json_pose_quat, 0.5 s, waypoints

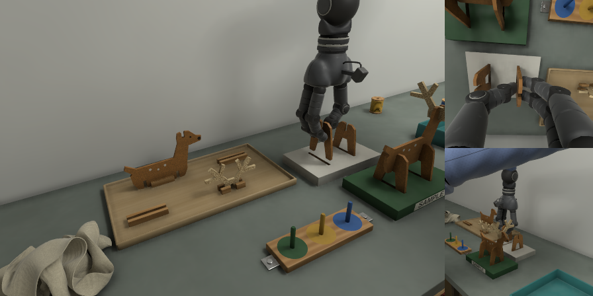R 623 -294 101, 1 3 -100, 36 93 3, 0, tips 0 -12 176, 15 10 177, -15 10 178. Base. Camera 358 310 392, 62 -63 -46, -74 -67 -7
{"arm": {"position": [0.623, -0.294, 0.101], "rotation": [0.003, 0.183, 0.983, 0.016], "gripper": 0.000, "thumb": [0.000, -0.012, 0.176], "index": [0.015, 0.010, 0.177], "middle": [-0.015, 0.010, 0.178]}, "base": [0.000, 0.000, 0.000]}

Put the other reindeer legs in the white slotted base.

{"arm": {"position": [0.624, -0.296, 0.094], "rotation": [0.008, 0.183, 0.982, 0.035], "thumb": [0.000, 0.006, 0.167], "index": [0.015, -0.004, 0.171], "middle": [-0.015, -0.005, 0.171]}}
